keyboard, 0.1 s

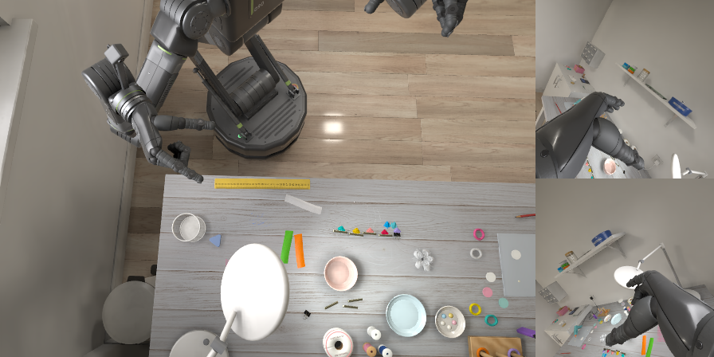R -117 580 173, 94 28 -18, -12 -22 -97, 67, tips 15 -10 124, 15 102 125, 6 43 75, -10 40 68, -21 38 61. L 216 431 344, -31 23 -92, -92 16 35, 96, tips 15 12 123, 21 -106 124, 4 -106 125, -13 -107 122, -28 -104 102. Camera 1056, 0 98 21, 100 0 0

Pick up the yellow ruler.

R> d4 f16 s1 j2 x15 thumb 0 3 0 index 0 -3 -2
